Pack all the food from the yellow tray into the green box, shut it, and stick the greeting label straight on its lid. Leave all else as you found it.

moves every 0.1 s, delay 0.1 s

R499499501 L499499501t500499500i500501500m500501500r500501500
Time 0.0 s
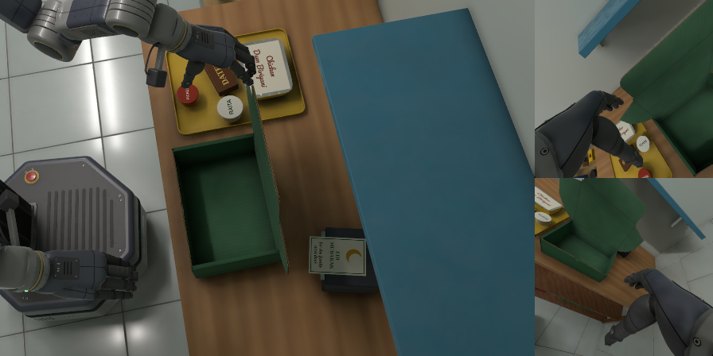C569 R427753304500600500600500510096t515488623i521606624m504606625r487607622l472604602e353761302 L477743393500600500400500490096t515512623i521394624m504394625r487393622l472396602e399742420

R502499499500500499500 L496500502t500491501i500509501m500509500r500509500l500507504
R506499496500500498500 L491501504499498500500t500489501i500513501m500512500r500512500l500509505
R515498491501499496500 L484505508499496499500t500492501i500507501m500511500r500511500l501509504
R526498486501498493500 L478511513499494499500t500494500i500504500m500505500r500505500l501504502
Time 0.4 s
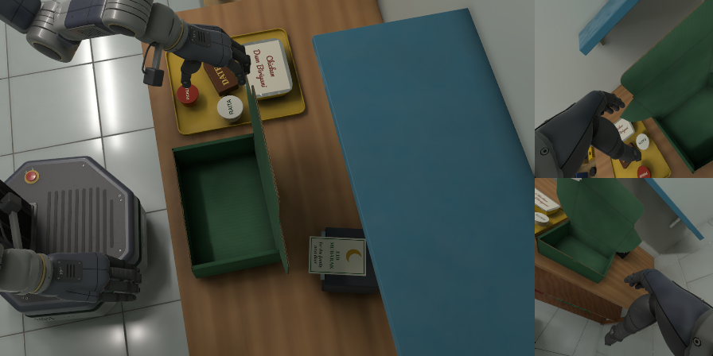C569 R431753302503600501599497510096t515488623i521606624m504606625r487607622l472604602e354760301 L473744394500600499401500487081t515502624i521406626m504405625r488405622l472404607e397745421

R535498481501498491500 L476520517498493500500t500495501i500502500m500501500r500503500
R541497477501498489500 L478528520497491499500t500487501i500507500m500501500r500501500
R545497475501497488500 L481535522497490499500t500496500i500501500
R545497474501497488500e512490484 L484540524498490500500t500492500i500503501m500504500l500501500
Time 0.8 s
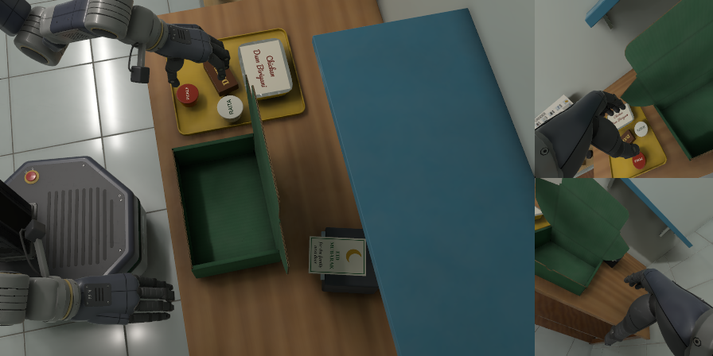C569 R449752292517598503597483514096t515488623i521606624m504606625r487607622l472604602e359757295 L464756402502600496403501475069t515492625i521410626m504407625r488407622l473405607e385755426

R545497474502498487500e513489484 L486542524498490500500t500507499i500497500m500501500
R545497474502498487500 L487541523497490499500
R542497476501498488500 L486541523497490499500
R538497479501498489500 L486542524498490499500m500499500
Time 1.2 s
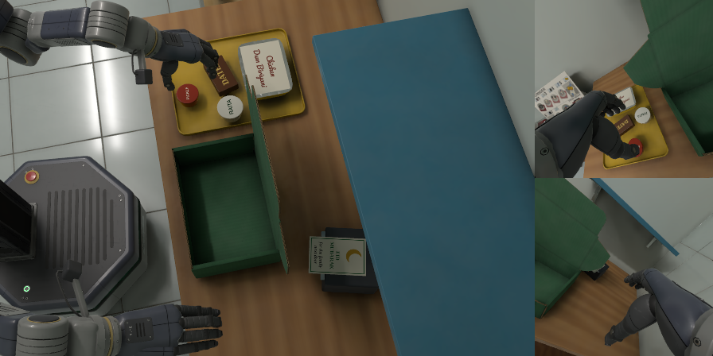C569 R469751281533594507592466517096t515488623i521606624m504606625r487607622l472604602e365752288 L459774412504600492408500460075t515498624i521408626m504408625r488407622l473406607e370763431

R529498484501498492500 L487539522498491499500
R518499490500499495500 L489534519498492499500
R508499495500500497500 L491526515498493499500
L493517511
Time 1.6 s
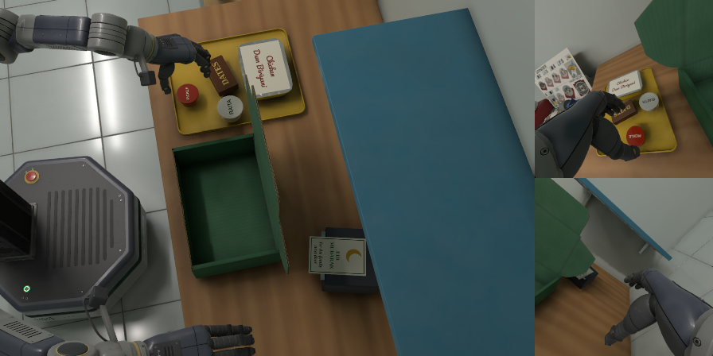C569 R479751276541591509589458518096t515488623i521606624m504606625r487607622l472604602e370750286 L454789420506599490414500449076t515499624i521407626m504408625r488407622l473406607e358766434

R499499501499500499500 L496508506500498500500
L498503502500499500500
R499499501
hold
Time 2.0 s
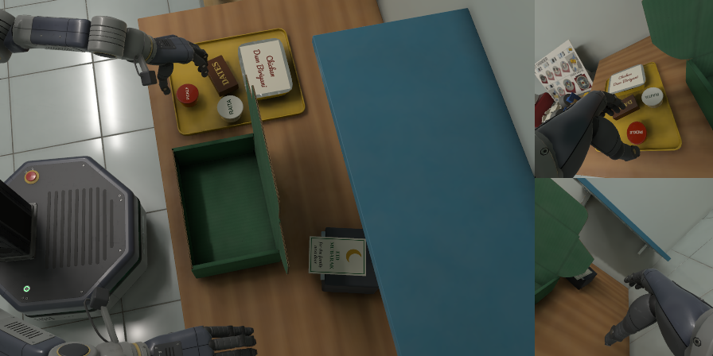C569 R479751276541591508589458518096t515488623i521606624m504606625r487607622l472604602e370750286 L454791421506599490415500448076t515499624i521407626m504408625r488407622l473406607e356767435

hold
hold
L499499501
R498498502 L499498501
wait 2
R498499501
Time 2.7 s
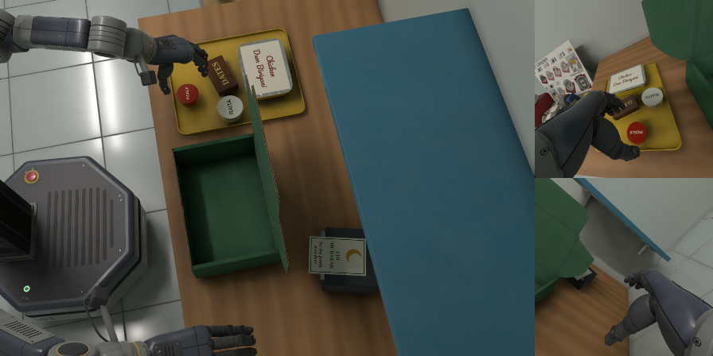C569 R479750276541591508589458518096t515488623i521606624m504606625r487607622l472604602e370750286 L454791421506599490415500448076t515499624i521407626m504408625r488407622l473406607e356767435

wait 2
R499499502 L499500502
R498499502 B500498501
R498499503 L498500503 B500497501
R497499503 L498499503 B500496501
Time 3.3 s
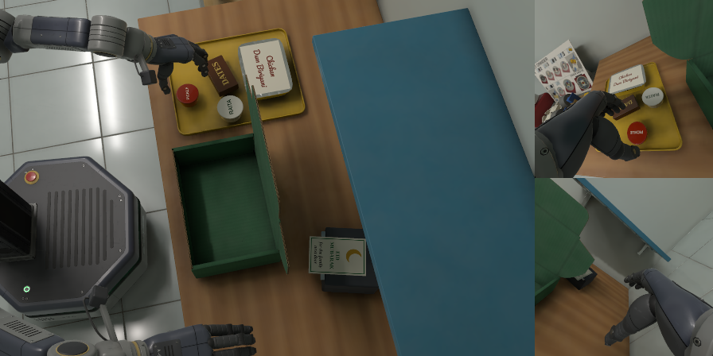C569 R479750276541591508589458519096t515488623i521606624m504606625r487607622l472604602e370750286 L453791422506599490415500448076t515499624i521407626m504408625r488407622l473406607e356767434

R496499503 L499499504 B500495502
R496499504500501500500 L499500505 B500494503
R496499506 L499500506500501500500 B500493503
R496499506 L499499507 B501492503
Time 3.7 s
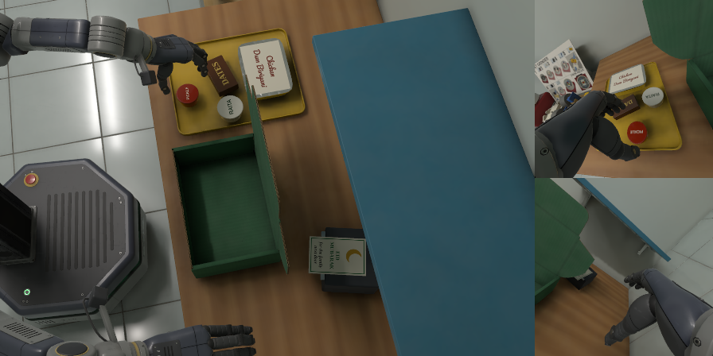C569 R479750276541591508589458518096t515488623i521606624m504606625r487607622l472604602e370751285 L453791422506599490415500448076t515499624i521407626m504408625r488407622l473406607e355767432

R495499506500501500500 L499499507 B501491503
R495499507 L499500507500501500500 B500490504
R494499508 L499500508 B500489504
R493499508500501500500 L498499508 B500488505
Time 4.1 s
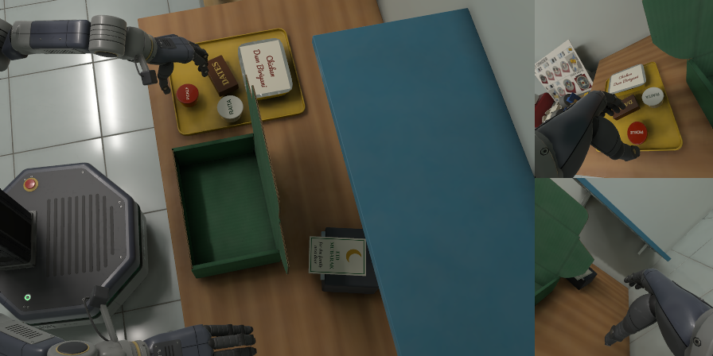C569 R479750276541591508589458518096t515488623i521606624m504606625r487607622l472604602e370753283 L454791422506599490415500447076t515499624i521407626m504408625r488407622l473406607e355767428

R494499508 L498499509500501499500 B501487505
R494499509500501500500 L499500510 B501487505
R493499509 L500500510500501500500 B501486505
R493499510500501500500 L499499510 B500485506
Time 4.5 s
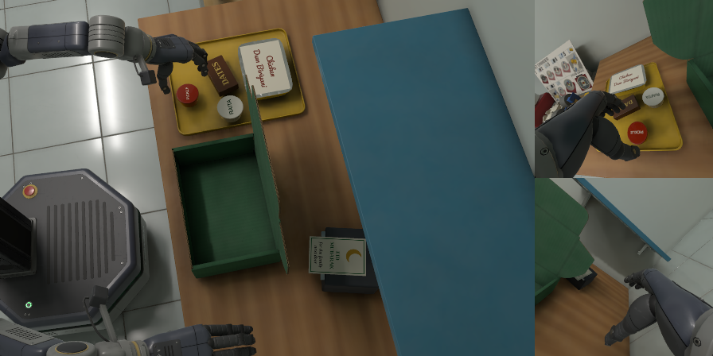C569 R479750276541591508589458518096t515488623i521606624m504606625r487607622l472604602e371755280 L454791422507599490415500447076t515499624i521407626m504408625r488407622l473406607e354767423

R493499510e494504505 L498499511500501500500 B500485506
R492499509500501500500e494504505 L498499511500502500500 B500485506
R492499510500502500500e495505506 L499500511 B501484506
R492499512 L499500512500501500500 B501483506
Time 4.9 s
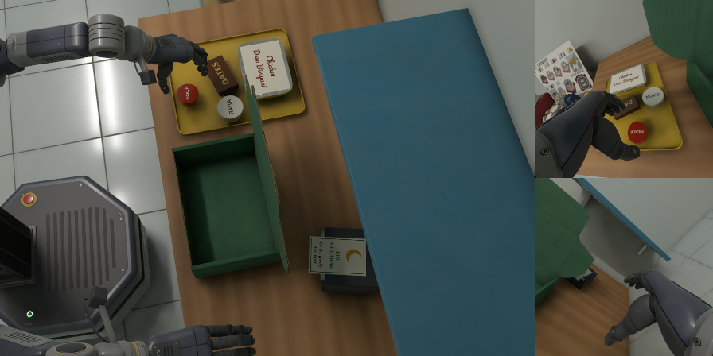C569 R478750276541591508589458518096t515488623i521606624m504606625r487607622l472604602e371757277 L453791422506599490415500448076t515499624i521407626m504408625r488407622l473406607e353767417

R493500511500501500500 L499500512500501500500 B501483506
R492500510500501500500 L499499511 B500483507
R491499510500501500500 L498499511500502500500 B500483507
R491498511500501500500 L498499512 B501483507
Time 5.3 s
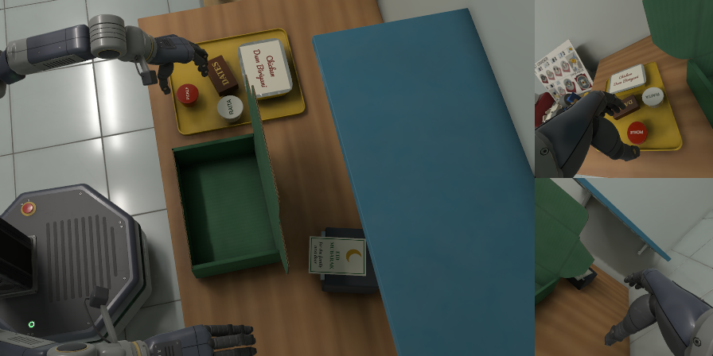C569 R479750276541591508589458519096t515488623i521606624m504606625r487607622l472604602e372759274 L453791422506599490415500448076t515499624i521407626m504408625r488407622l473406607e354767410

R492499512500502500500 L498500512500501499500 B501483506
R493500511 L500500512500501500500 B501483506
R493499511500501500500 L499500511 B500484506
R492499510 L499499511500501500500 B500484507
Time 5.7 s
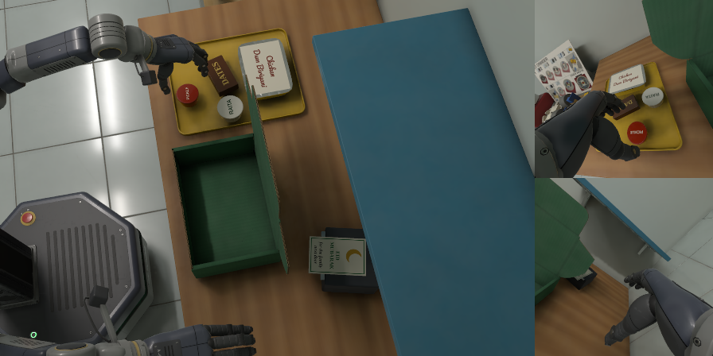C569 R479750276541591508589458518096t515488623i521606624m504606625r487607622l472604602e374761272 L454791422506599490415500447076t515499624i521407626m504408625r488407622l473406607e355767404

R492499510500501500500 L498499512500501499500 B501484506
R492499510 L498499511500502499500 B501484506
R493500510500501500500 L499500510 B500485506
R493500509 L500500510500501500500 B500485506
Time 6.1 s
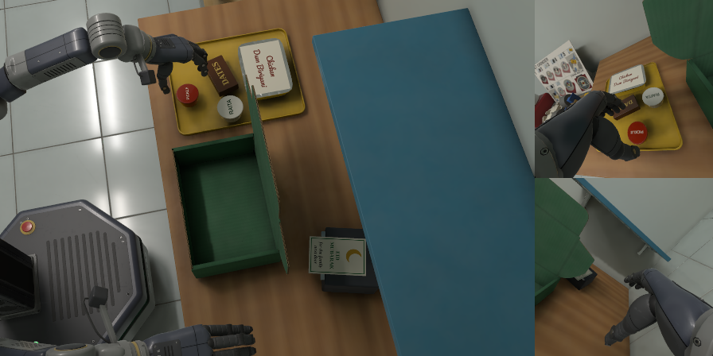C569 R479750276541591509589458518096t515488623i521606624m504606625r487607622l472604602e375763270 L453791422507599490415500448076t515499624i521407626m504408625r488407622l473406607e355767397

R493499509500501500500 L499499510 B501486505
R493499508500502500500 L498499509500501500500 B501487505
R494499508 L498500509 B500488505
R494499508 L499500509500501500500 B500488505
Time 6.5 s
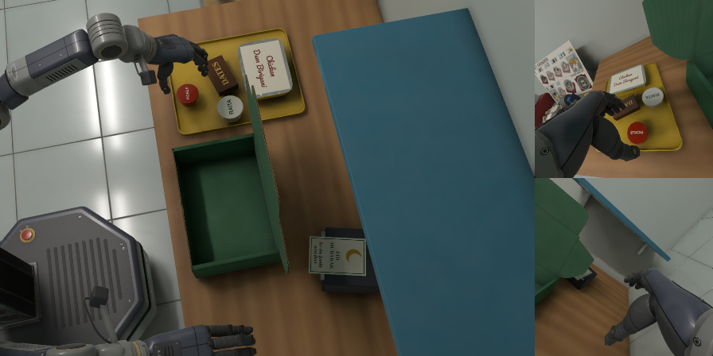C569 R479750276541591509589458518096t515488623i521606624m504606625r487607622l472604602e376764269 L453791422506599490415500447076t515499624i521407626m504408625r488407622l473406607e357767392

R494499507 L499499507 B500489504
R494499506500501500500 L499499506 B501490504
R495500506 L498500506500501500500 B501491503
R496500506 L499500506 B500492503
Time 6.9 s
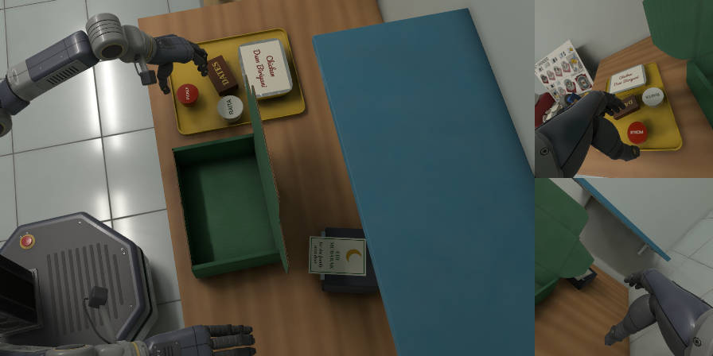C569 R479750276541591509589458518096t515488623i521606624m504606625r487607622l472604602e377765268 L454791422506599490415500448076t515499624i521407626m504408625r488407622l473406607e359767389

R497499505 L499500505 B500493503
R496499504500501500500 L498499504 B500494503
R496499503 L498499504 B500495502
R497499503 L499500503 B500496501
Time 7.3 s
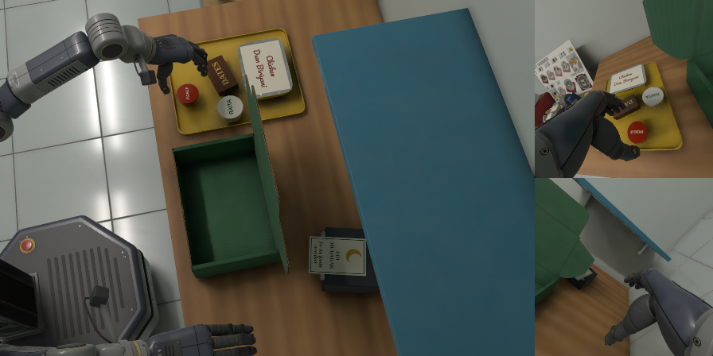C569 R479750277541591509589458518096t515488623i521606624m504606625r487607622l472604602e377766267 L453791422506599490415500447076t515499624i521407626m504408625r488407622l473406607e359767386

L499500502500501500500 B500497501
hold
L499499501
hold
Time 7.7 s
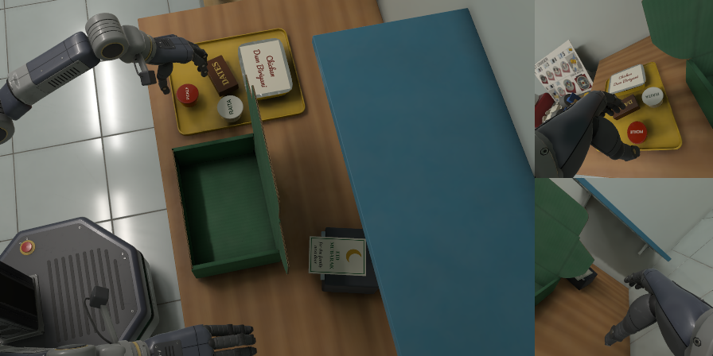C569 R479750276541591509589458518096t515488623i521606624m504606625r487607622l472604602e377766267 L453791422506599490415500448076t515499624i521407626m504408625r488407622l473406607e360766386

hold
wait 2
L499499500
R499499500e503502496
Re506505491 Le504507501
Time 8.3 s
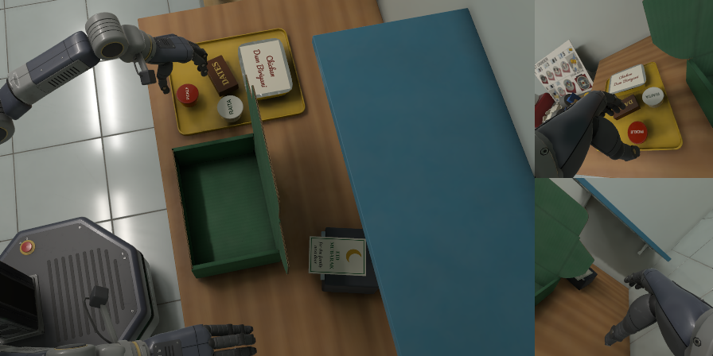C569 R479750276541591509589458518096t515488623i521606624m504606625r487607622l472604602e378766266 L453791422506599490415500448076t515499624i521407626m504408625r488407622l473406607e360767386

Re508508486 L499499500e505511502
Re511509483 Le507513502
Re513510481 Le508515502
R499498500e515511481 Le509517503
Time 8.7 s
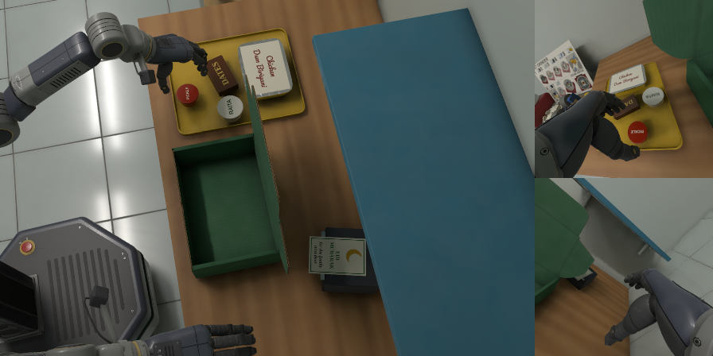C569 R479750276541591509589458518096t515488623i521606624m504606625r487607622l472604602e382770260 L453791422506599490415500448076t515499624i521407626m504408625r488407622l473406607e362773387

Re516510481 Le510517503
Re515509482 Le510516503
R498500500e513508484 Le509514503
Re511506488 L499500500e508512503
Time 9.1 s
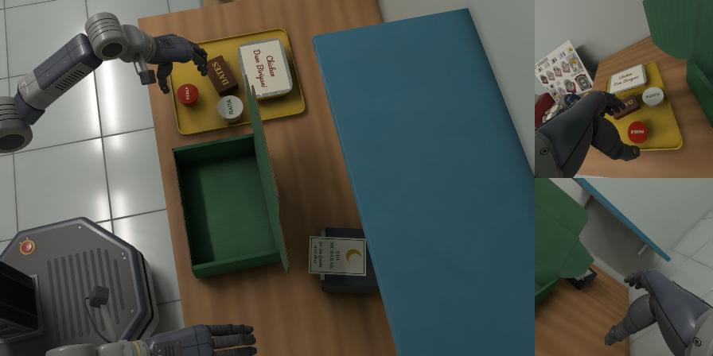C569 R479750276541591509589458518096t515488623i521606624m504606625r487607622l472604602e388774252 L453791422506599490415500448076t515499624i521407626m504408625r488407622l473406607e366780388

Re509504492 Le506509502
hold
hold
hold
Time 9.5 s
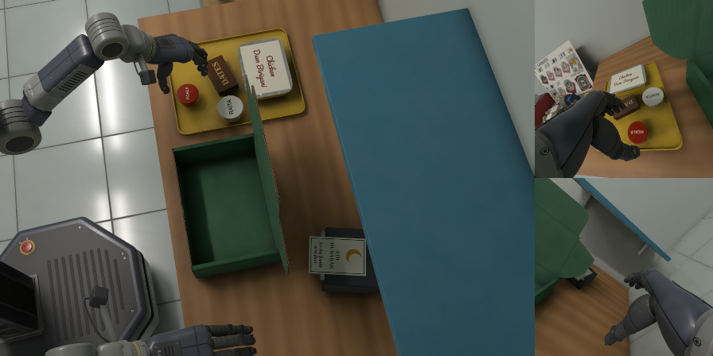C569 R479750276541591509589458518096t515488623i521606624m504606625r487607622l472604602e390775250 L453791422506599490415500448076t515499624i521407626m504408625r488407622l473406607e367782388

hold
hold
hold
Re505505510
Re507507518
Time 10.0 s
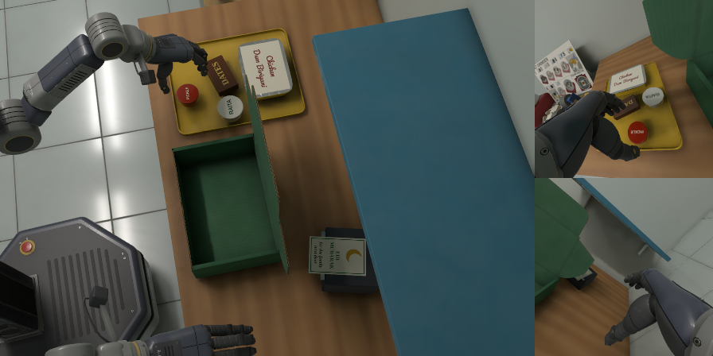C569 R479750276541591509589458518096t515488623i521606624m504606625r487607622l472604602e391776252 L453791422506599490415500448076t515499624i521407626m504408625r488407622l473406607e367782388

Re506507519
Re505505518
Re505504517
hold
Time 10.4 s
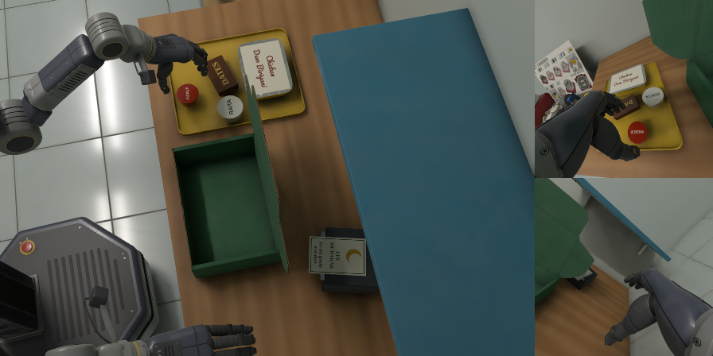C569 R479750276541591509589458518096t515488623i521606624m504606625r487607622l472604602e393779260 L453791422506599490415500448076t515499624i521407626m504408625r488407622l473406607e367782388

hold
hold
hold
Re503501506
Re505502512
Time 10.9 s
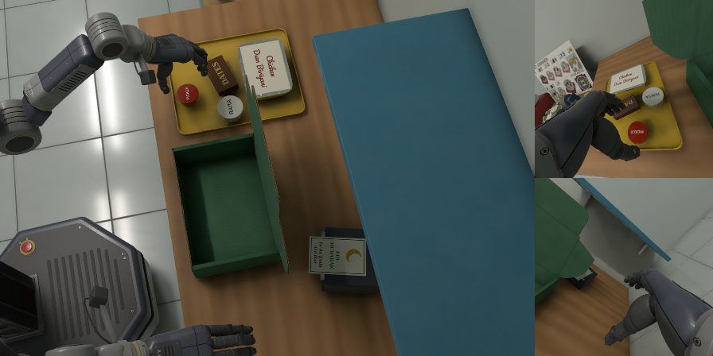C569 R479750276541591509589458518096t515488623i521606624m504606625r487607622l472604602e394779261 L453791422506599490415500448076t515499624i521407626m504408625r488407622l473406607e367782388

R499500501e505503513
Re504502512
hold
hold
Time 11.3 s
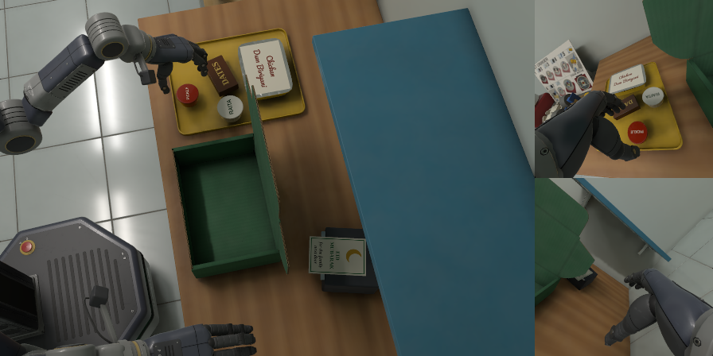C569 R479750277541591509589458518096t515488623i521606624m504606625r487607622l472604602e395780266 L453791422506599490415500448076t515499624i521407626m504408625r488407622l473406607e367782388

hold
L499505500t500498500i500502500m500502500r500502500l500501501
L499512499t500495500i500501500m500501500
L498522499t500498500i500502500m500502500
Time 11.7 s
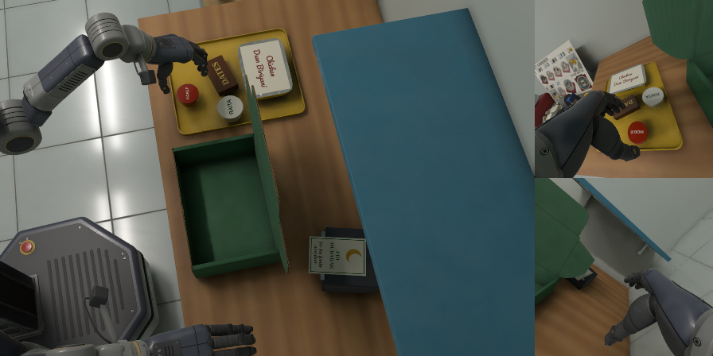C569 R479750276541591509589458518096t515488623i521606624m504606625r487607622l472604602e395780266 L453793422506599490415500448075t515498624i521408626m504409625r488408622l472406607e366782388

L499529499t500496500r500505500l500505502
L499529499t500497500i500502500m500503500r500503500l500502501
L499524499i500504500m500504500r500503500l500503501
L499517499
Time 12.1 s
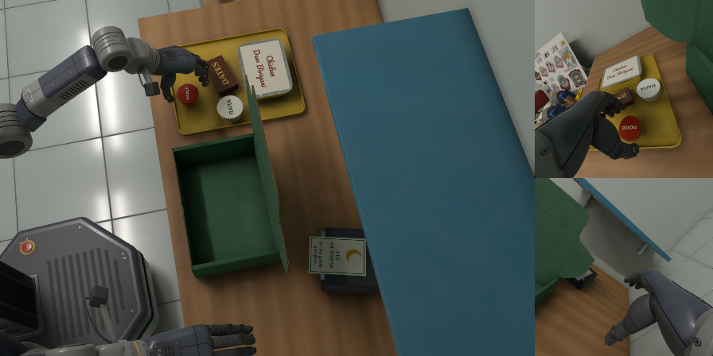C569 R479750277541591509589458518096t515488623i521606624m504606625r487607622l472604602e395780266 L453804421506599490415500448068t515494624i521410626m504411625r488412622l472410609e360784386

L499510500t500495500i500501500m500501500
L499504500t500499500i500501500m500501500r500501500
hold
Lt500502500
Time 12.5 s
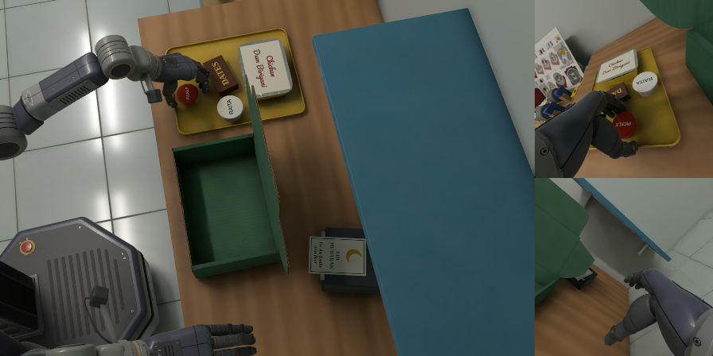C569 R479750277541591509589458518096t515488623i521606624m504606625r487607622l472604602e395780266 L453808421506599490415500448063t515491624i521413626m504414625r488413622l472411609e359784386

Lt500496500i500503500m500504500r500504500l500503500
Lt500488500i500511500m500512500r500512500l500511500
Li500511500m500512500r500512500l500511500
Lt500501500i500511500m500512500r500512500l500510499
Lt500499500i500500499m500499500r500504500l500504500
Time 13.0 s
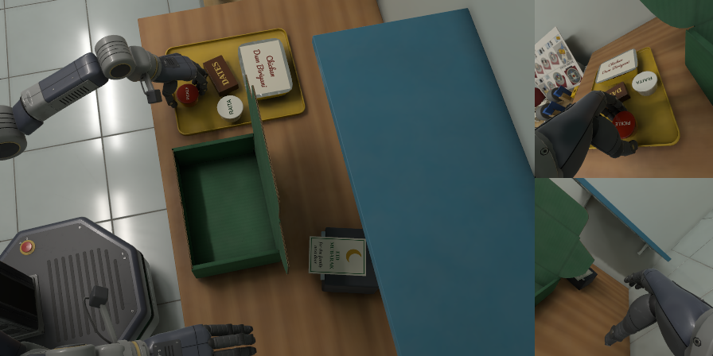C569 R479750276541591509589458518096t515488623i521606624m504606625r487607622l472604602e395780266 L453808421506599490415500448050t515488625i521423626m504425625r488424622l473422609e359784386

Lt500495499i500500499m500498499
Lt501489499i500501499m500498499
hold
Li500502500
